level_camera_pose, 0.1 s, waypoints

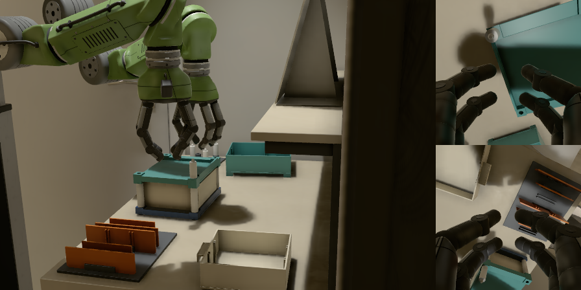R -96 235 886, 0 100 0, -98 0 -18, 14, tips 18 -15 147, 18 15 147, -18 15 146, -18 -15 147. L -49 278 1129, 0 100 0, -82 1 58, 27, tips 19 21 147, 18 -21 146, -18 -21 147, -18 21 146. Base. Camera 447, -1 25 97, 100 2 0
R476559471500600500402500482014t500500500i500500500m500500500r500500500 L488570532500600500418501558027t500500500i500500500m500500500r500500500 B500500500

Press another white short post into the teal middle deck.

R476559471500600500401500483015i500501500 L489572551500600500418500557027t500501500m500500499r500499499 B501500500
